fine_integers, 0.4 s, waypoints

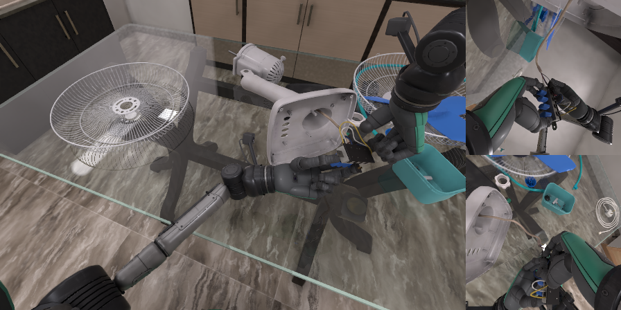R 467 -147 189, -9 54 -84, 23 -81 -54, 0, tips 18 39 104, 19 56 105, 7 43 71, -9 40 63, -21 39 56. L 430 -120 194, -14 -62 77, -33 76 55, 48, tips 11 -16 124, 26 -87 125, 5 -71 124, -10 -43 56, -22 -41 51. Camera 128 16 543, 62 14 -77, 20 -98 -2
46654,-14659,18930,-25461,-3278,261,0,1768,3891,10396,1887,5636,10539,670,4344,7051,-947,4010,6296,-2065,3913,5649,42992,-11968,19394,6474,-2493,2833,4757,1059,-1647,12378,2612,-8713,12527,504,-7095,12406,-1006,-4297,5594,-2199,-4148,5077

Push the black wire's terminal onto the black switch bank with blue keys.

46662,-14639,18830,-25470,-3269,271,0,1767,3716,10595,1886,5839,10745,672,4350,6657,-946,4015,5924,-2065,3913,5449,42991,-11959,19476,6450,-2518,2837,3313,1770,-5466,11195,2112,-5412,11927,553,-6515,12252,-1017,-4320,5585,-2167,-4147,5070
